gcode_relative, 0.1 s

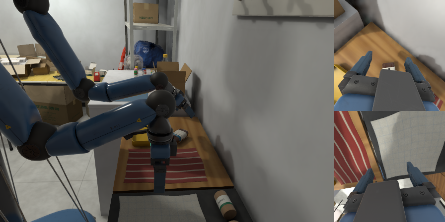R 540 -201 113, 0 0 -100, 0 -100 0, 94. L 677 229 130, 57 35 -74, 54 -84 2, 93. Base. Camera 510 -699 540, 8 91 -40, 100 -7 4

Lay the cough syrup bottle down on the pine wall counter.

T2 G91 G1 X-2.5 Y-4.6 Z-1.5 A-3.7 B4.6 C1.9 S88.0
